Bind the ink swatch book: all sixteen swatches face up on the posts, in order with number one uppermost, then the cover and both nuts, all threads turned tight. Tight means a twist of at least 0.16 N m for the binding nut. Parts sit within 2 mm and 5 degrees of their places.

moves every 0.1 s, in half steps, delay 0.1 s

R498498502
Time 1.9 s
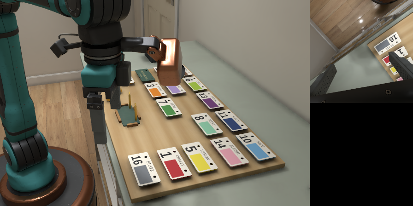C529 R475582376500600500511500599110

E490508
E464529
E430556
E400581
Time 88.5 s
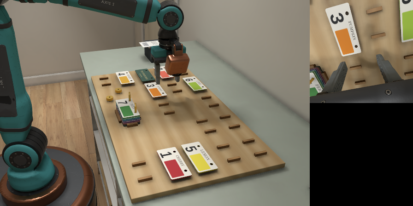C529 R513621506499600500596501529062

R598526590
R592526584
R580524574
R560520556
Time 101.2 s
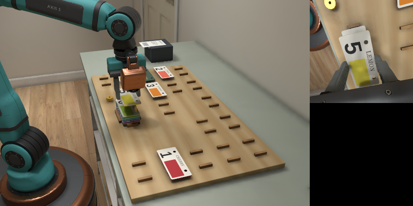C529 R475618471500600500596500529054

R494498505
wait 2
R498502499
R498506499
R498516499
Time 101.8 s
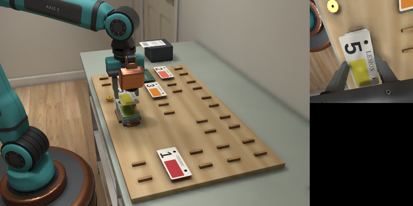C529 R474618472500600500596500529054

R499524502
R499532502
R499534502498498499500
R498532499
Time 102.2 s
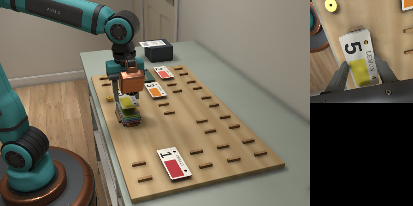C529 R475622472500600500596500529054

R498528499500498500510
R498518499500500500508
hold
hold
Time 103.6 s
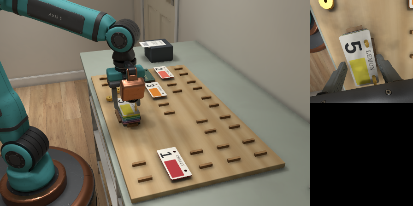C529 R474627472500600500596500530062

R491478570
R486488607
R485494631
R482500645
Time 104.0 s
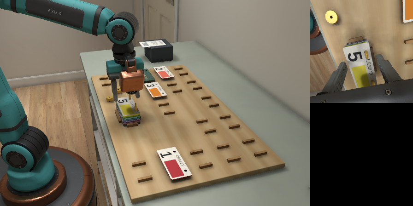C529 R473623483500600499596500530062

R481502651
R480506653
R481508651
R481512651
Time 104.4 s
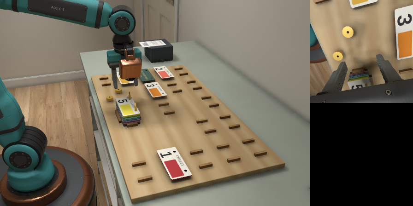C529 R471624507500600499596500530062

R481514649
R481516643
R483516629
R486514600
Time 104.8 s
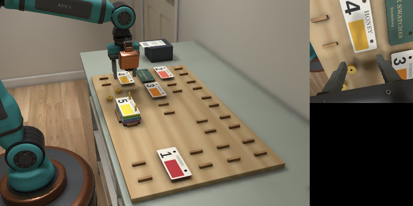C529 R468626530500600499596500530062

R489510570
R493504537
R497502518
R498500506
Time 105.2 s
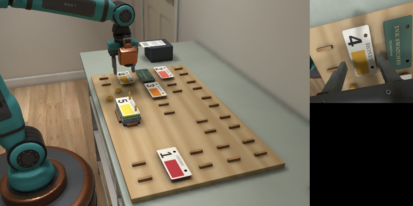C529 R466628541500600499596500530062

hold
hold
hold
R499508502503502499500
R499518502
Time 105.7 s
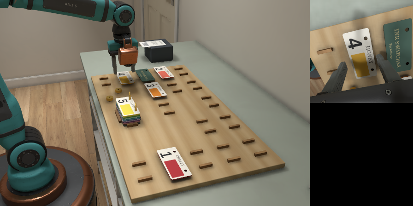C529 R466628542500600500596500530062

R499528504
R499532502
R499526502
R498518499
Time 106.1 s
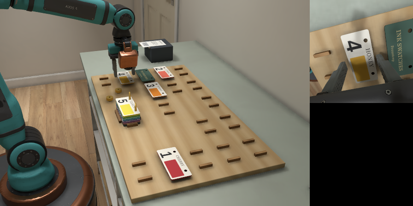C529 R467632542500600501596500529062

R498508499
hold
hold
R498498499500500500482
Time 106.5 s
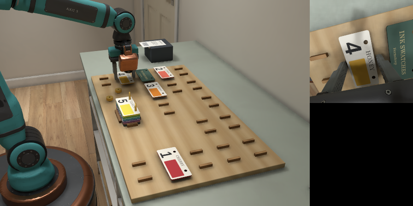C529 R467635542500600501596499529062

hold
hold
hold
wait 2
R498486499
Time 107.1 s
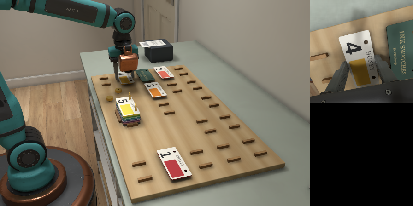C529 R467635542500600501596500529054

R499472498
R500450479
R502434457
R506430425
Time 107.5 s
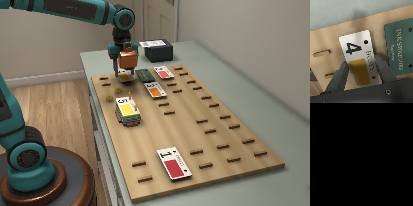C529 R467629540500600501596500529054

R510436398
R511448378
R514460369
R514474362
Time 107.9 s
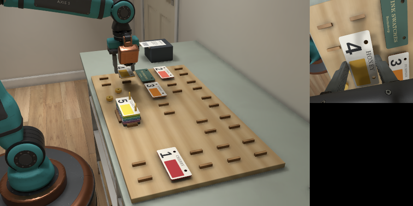C529 R469620523500600502596499529054

R513482360
R513490360498498501500
R513494360
R515500360
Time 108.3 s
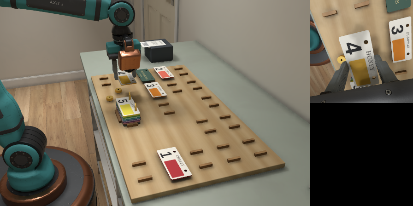C529 R471617500500600502596500529054

R513502362
R513502370496500499500
R511500384
R508500413
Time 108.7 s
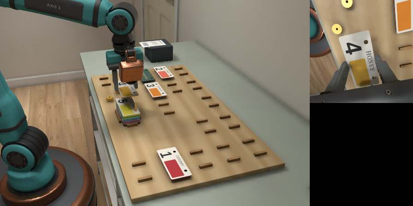C529 R474618480500600501596500529054

R504500439
R502500467
R501500484
hold
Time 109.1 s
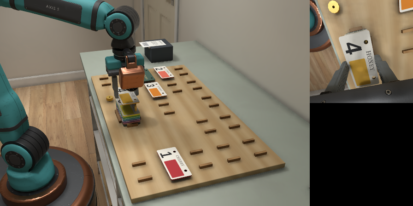C529 R474618472500600500596500530054

hold
hold
R497502501
R497506501
R497516501
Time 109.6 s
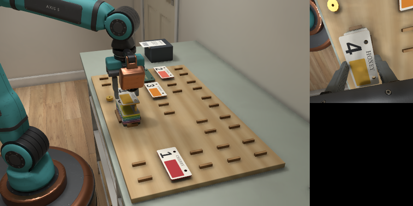C529 R475618471500600500596500530054

R497524501
R497530501
R497532501
R500530500
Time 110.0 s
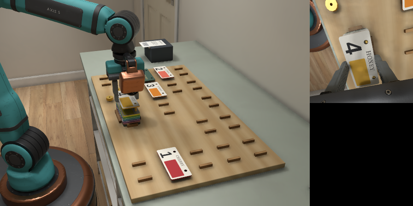C529 R474622472500600500596500530054

R498524499500502500510
R498516499500500500508
hold
hold
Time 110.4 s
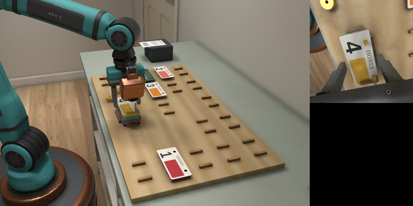C529 R474626472500600500596500529062

hold
hold
R499484502
R501472504
R509454519
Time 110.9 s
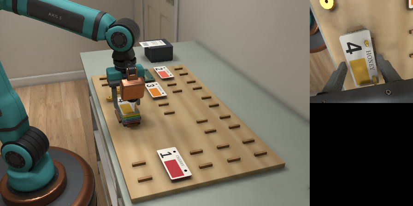C529 R474626472500600500596500529062

R521444540
R536452572
R550468597
R559492614
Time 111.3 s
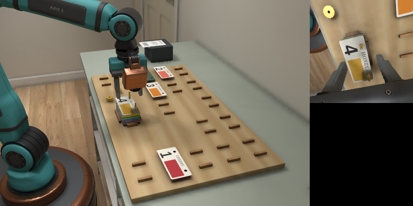C529 R478618479500600500596500529062

R563508622
R563526622
R560536619
R555544607
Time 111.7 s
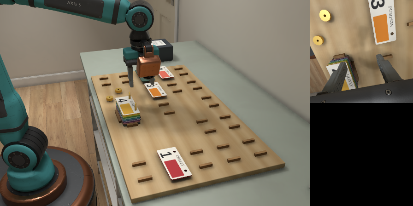C529 R488620498500600499596501530062

R546546594
R535538569
R523528547
R511516526
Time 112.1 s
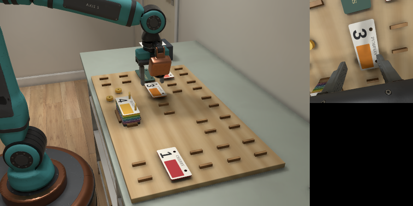C529 R496626512499600500596501530062

R505506512501502498500
hold
hold
hold
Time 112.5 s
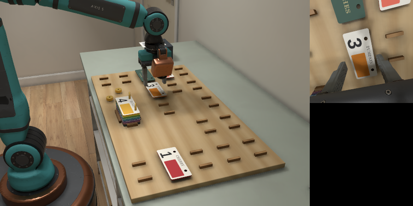C529 R497628514500600500596500529062

R498508499
R499518502
R499528502502500501500
R499532502
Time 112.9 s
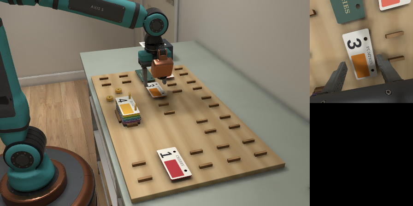C529 R497630514500600500596500529062

R500526500
R500518500
hold
R498504499
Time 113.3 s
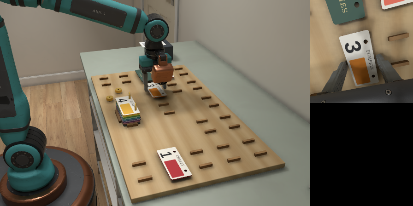C529 R498634515500600501596500529062

hold
R498498499500500500482
R498498499
hold
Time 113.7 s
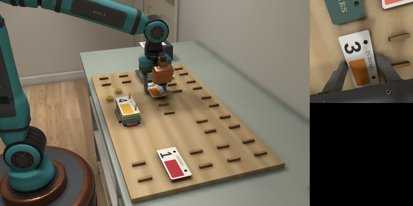C529 R497635515500600501596500529054

hold
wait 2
R498486499
R497470497
R489446482
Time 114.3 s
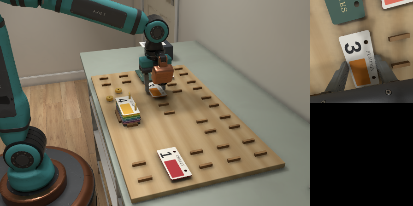C529 R497633515500600501596500529054

R478430462
R463426435500498500500
R450434410
R441450392
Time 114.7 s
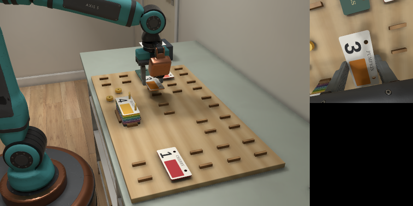C529 R493623506500600501596500529054

R436462382498500499500
R433476379
R433486379
R437494386
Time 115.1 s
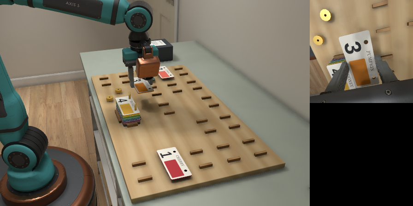C529 R484618490500600501596499529054

R443500399498498501500
R457502422
R469502444
R482500469
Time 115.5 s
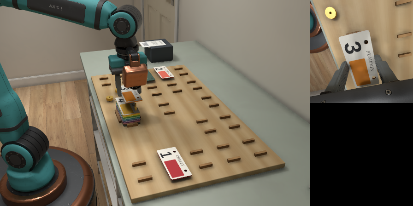C529 R475618473500600501595500530054

R490500486498500499500
hold
hold
hold
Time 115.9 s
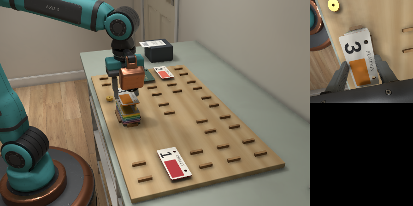C529 R474618471500600500595500530054

R499502502
R499506502500502500500
R499520502
R498532499
R498538499
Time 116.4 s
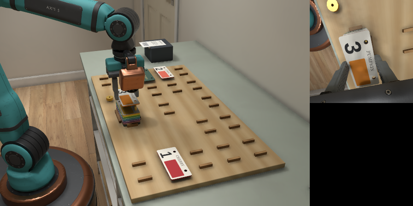C529 R474619472500600500596500530054

R498534499500500500510
R498522501500500500508
hold
hold
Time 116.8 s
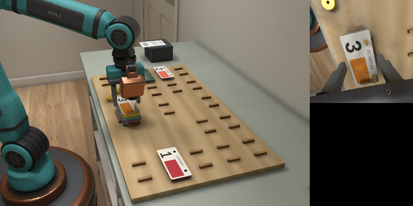C529 R474626472500600500596500529064

hold
hold
hold
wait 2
R500484500
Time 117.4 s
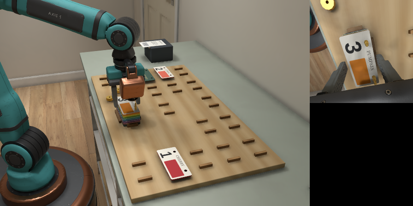C529 R474626472500600500596500529062

R501472504
R509458526
R519456554
R531466589
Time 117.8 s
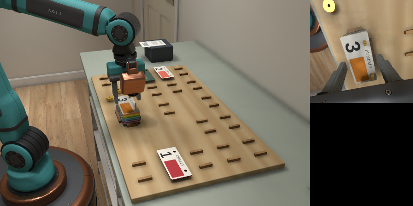C529 R476621475500600500596500529062

R543478613
R546492629
R549500634
R550506637
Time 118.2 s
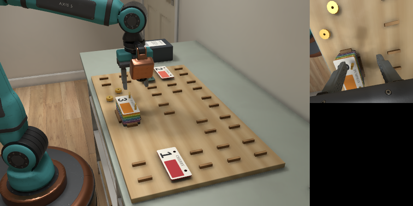C529 R483618494500600499596501529062

R550508637
R551512639
R550514637
R550520637
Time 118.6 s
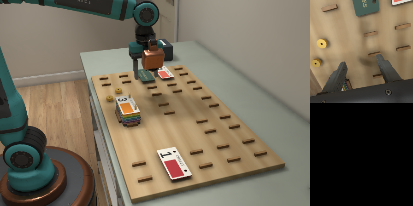C529 R490620513500600499596501529062

R550522637
R550524637
R549526634
R545526625
